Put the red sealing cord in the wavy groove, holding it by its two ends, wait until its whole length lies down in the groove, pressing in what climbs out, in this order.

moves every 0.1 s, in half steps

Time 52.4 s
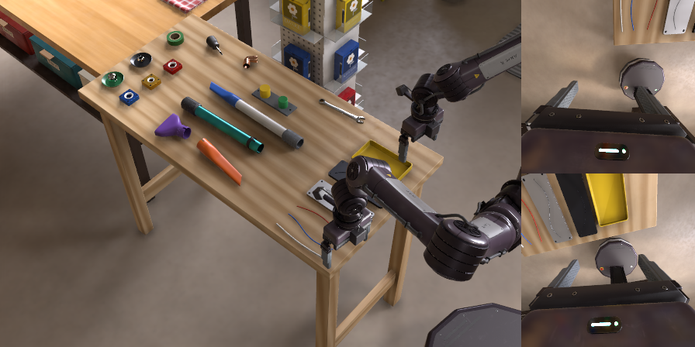C550 R587861568500600500578500563110e661755565 L531858485500600500578500563110e574768425

R503498501 L504498500
R503496501 L504496500
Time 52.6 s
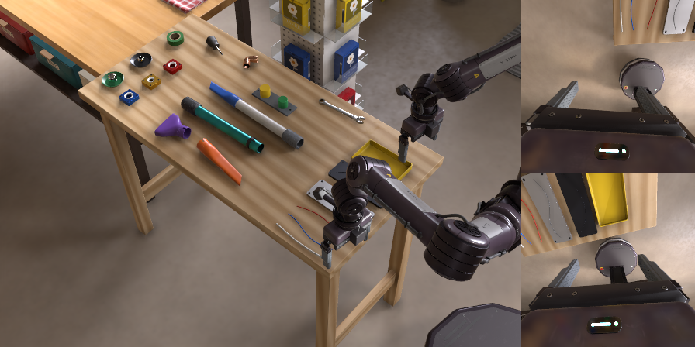C550 R587861568500600500578500563110e661755565 L532858485500600500578500563110e574768425

R504488500e496492500 L502488499e495490503
R503476498e496480500 L502476499e495478503
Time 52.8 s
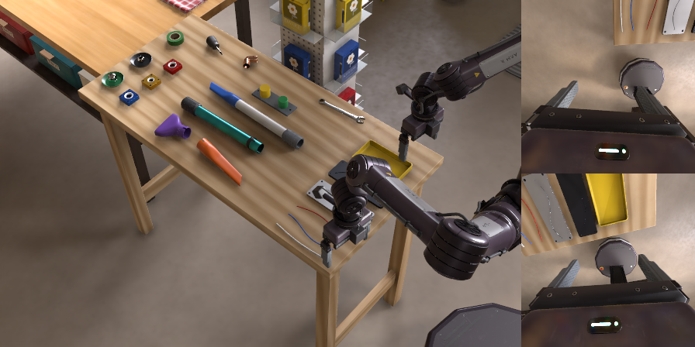C550 R587859568500600500578500563110e661754565 L531856485500600500578500563110e574767425

R502466499e494468499 L504466500e495466503
R504458500e494462499 L504458500e497460502
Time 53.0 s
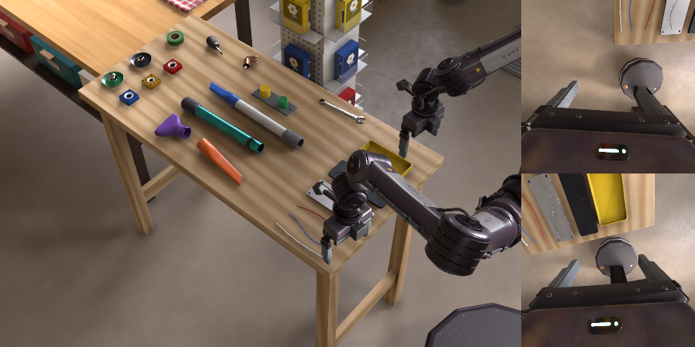C550 R587855568500600500578500563110e661751565 L531852485500600500578500563110e574764425

R504450500e499458498 L504448500e499456503
R504448500e499460498 L504446500e499456503
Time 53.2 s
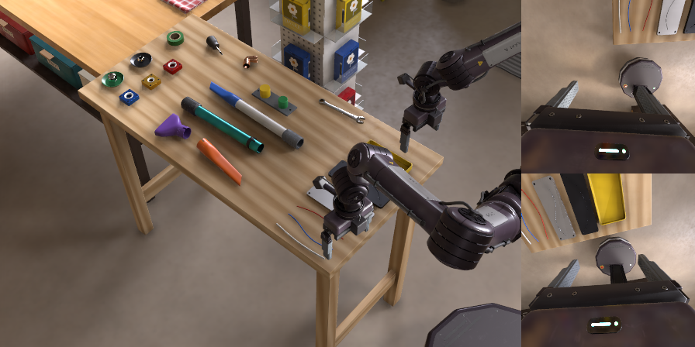C550 R587849567500600500578500563110e661746565 L532846485500600500578500563110e574759425

R503454501e497462499 L503452501e498458504
R503458501e494462499 L502458499e495460503
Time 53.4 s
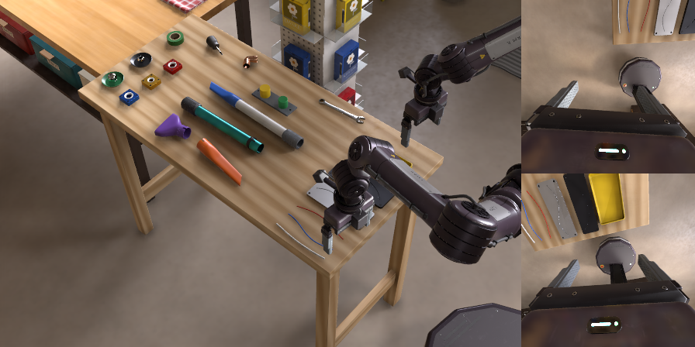C550 R587844568500600500578500563110e661741565 L532841485500600500578500563110e575754425

R503460501e494462499 L502460499e495460503
R502458499e494462499 L503458501e497458502
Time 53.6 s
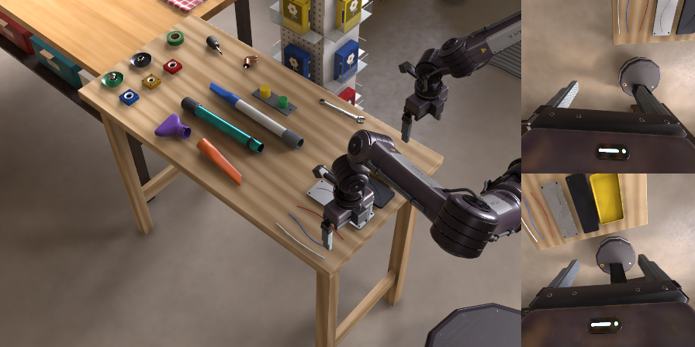C550 R587840568500600500578500563110e661736565 L531837485500600500578500563110e575750425

R503456498e497462499 L504456500e498458504
R504458500e496462500 L504458500e497460502
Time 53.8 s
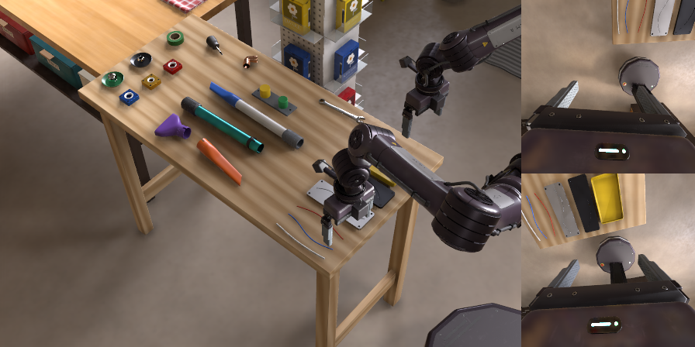C550 R587835567500600500578500563110e661732565 L531832485500600500578500563110e575745425

R504458500e496462500 L504458500e495460503
R504458500e494462499 L504456500e495460503
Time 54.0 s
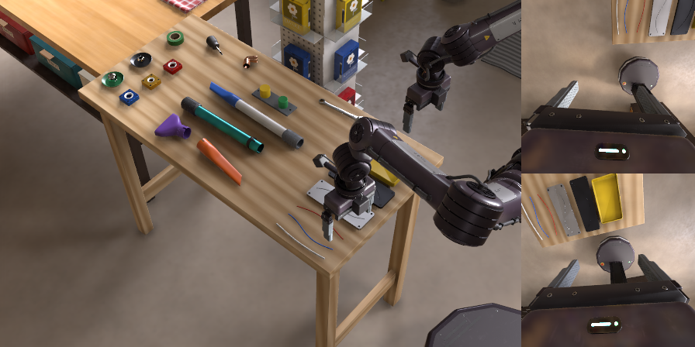C550 R587831567500600500578500563110e661727565 L531828485500600500578500563110e575740425

R503458501e494462499 L502456499e495460503
R503458501e494462499 L502458499e495460503
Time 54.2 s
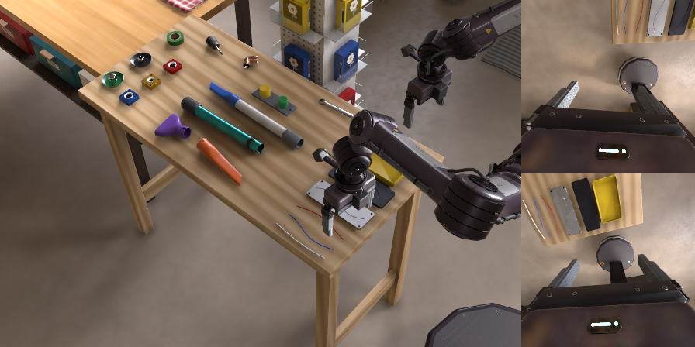C550 R587826568500600500578500563110e661723565 L531823485500600500578500563110e575736425

R504460500e496462500 L504460500e495460503
R504460500e496462500 L504458500e495460503
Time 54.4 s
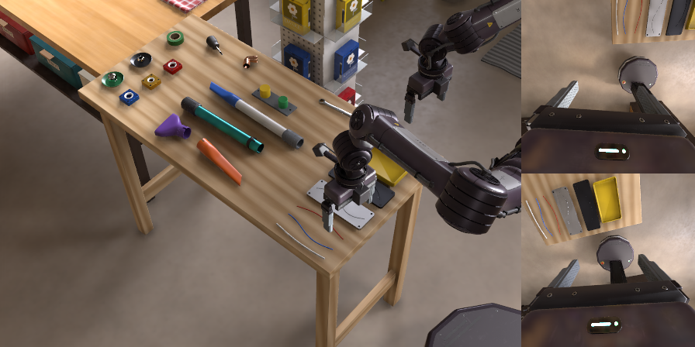C550 R587822568500600500578500563110e661718565 L531819485500600500578500563110e575731425

R504458500e496462500 L504458500e495460503
R504456500e494462499 L504456500e498458504
